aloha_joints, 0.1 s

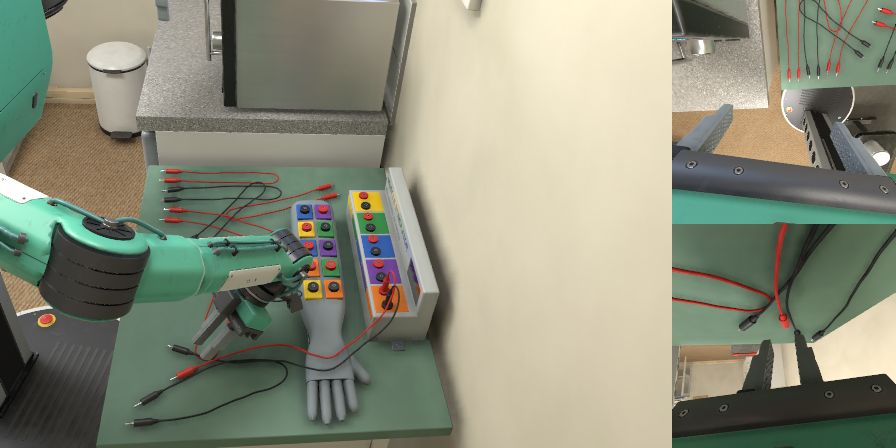R joints 86 20 -121 79 107 -100 17, 516 -204 58, -55 -45 -70, 63 -78 -1, 25. L joints 116 78 -79 138 -58 109 -114, 320 328 411, 0 0 -100, 0 -100 0, 110. Torso joints 682. Camera 731 -821 931, -3 74 -67, 99 12 10
[2.029, 1.361, -1.384, 2.410, -1.013, 1.902, -1.987, 1.00, 1.502, 0.348, -2.115, 1.376, 1.870, -1.750, 0.294, 0.22, 0.682]

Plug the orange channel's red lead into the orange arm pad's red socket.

[2.028, 1.360, -1.384, 2.409, -1.013, 1.902, -1.987, 1.00, 1.496, 0.363, -2.120, 1.396, 1.859, -1.736, 0.301, 0.22, 0.682]
